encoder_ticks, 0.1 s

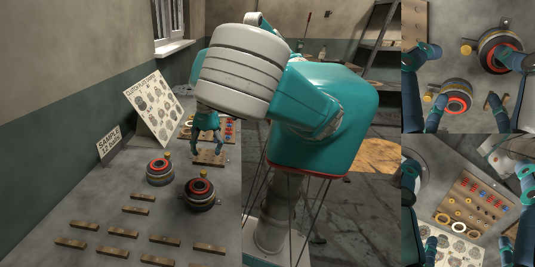R joints 91 87 -45 130 128 -106 -18, 280 -292 1152, 0 0 -100, 0 100 0, 126, tips 0 -72 123, 71 0 123, 0 71 123, -71 0 123. L joints 116 83 -104 137 -71 73 -134, 313 266 1016, -1 0 -100, -92 40 1, 79, tips 0 46 123, 46 0 123, 0 -46 123, -46 0 124. Torso joints 428. Camera 155 756 1366, 29 -81 -51, -94 -34 1
3085,3040,1537,3526,3504,836,1849,126,0,-72,123,71,0,123,0,71,123,-71,0,123,3367,2991,867,3607,1244,2875,519,79,0,46,123,46,0,123,0,-46,123,-46,0,124,428

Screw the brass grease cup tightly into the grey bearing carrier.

done
